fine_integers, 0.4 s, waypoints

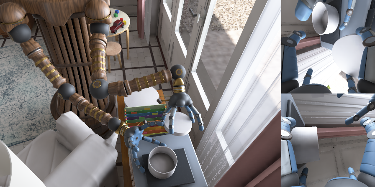R 833 479 492, 72 65 23, 35 -63 69, 195, tips 0 -129 166, 129 0 166, 0 129 166, -129 0 166. L 744 647 525, 73 1 -69, -48 -71 -52, 195, tips 0 119 172, 105 0 178, 0 -104 179, -121 -2 172. Camera 1308 334 1492, -64 10 -76, 13 99 2
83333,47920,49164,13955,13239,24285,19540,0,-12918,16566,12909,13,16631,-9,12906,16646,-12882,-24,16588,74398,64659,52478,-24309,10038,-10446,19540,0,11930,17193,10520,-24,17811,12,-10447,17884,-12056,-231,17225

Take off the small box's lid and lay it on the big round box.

83336,47900,49420,13948,13226,24291,19540,0,-12933,16583,12958,13,16617,-9,12956,16633,-12915,-26,16644,64804,65469,49249,-24446,8715,-10296,18960,100,11212,17486,10550,-24,17835,12,-10438,17892,-11088,468,17645
